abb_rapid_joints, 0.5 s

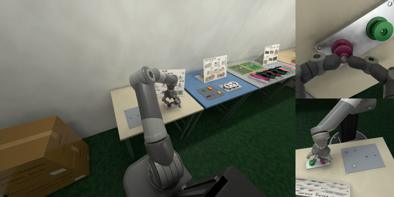R joints 8 51 -51 94 23 62 46, 479 -427 50, -5 -11 -99, -68 -73 11, 10, tips 0 -19 158, 30 97 175, 0 15 160, -30 98 175. Torso joints 724. Camera 10 114 777, 62 -37 -70, -52 -86 0
MoveAbsJ [7.7,51.1,-50.6,94.2,23.2,61.6,45.8], vmax, fine, tool0;
g_MoveTo 10.0;
Set_thumb [0.0,-18.6,158.3];
Set_index [30.3,97.2,174.9];
Set_middle [0.0,14.7,160.5];
Set_ring [-30.3,97.7,175.0];
Set_torso [723.8];

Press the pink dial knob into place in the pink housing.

MoveAbsJ [7.8,51.4,-50.4,94.4,23.8,60.9,45.8], vmax, fine, tool0;
g_MoveTo 0.0;
Set_thumb [0.0,-16.6,157.3];
Set_index [30.3,98.6,174.4];
Set_middle [0.0,9.8,157.4];
Set_ring [-30.3,98.3,174.6];
